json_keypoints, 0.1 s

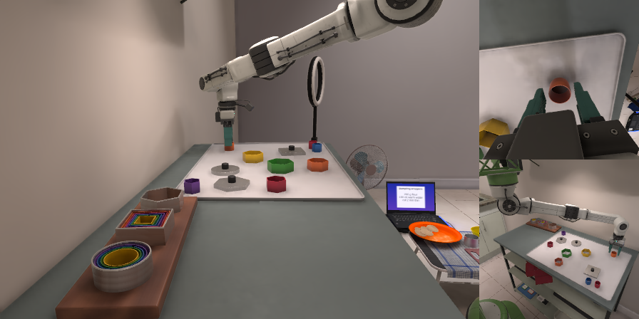R 869 -394 39, 0 0 -100, 27 -96 0, 51. Base. Camera 446 818 289, 29 -92 -25, -96 -29 -3
{"arm": {"points": [869.3, -393.5, 158.5, 859.3, -359.5, 38.5, 878.8, -427.9, 38.6]}, "base": [0.0, 0.0, 0.000]}

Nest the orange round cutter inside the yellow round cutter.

{"arm": {"points": [869.3, -393.6, 158.6, 861.4, -367.0, 38.6, 876.7, -420.6, 38.7]}, "base": [0.0, -0.2, 0.000]}
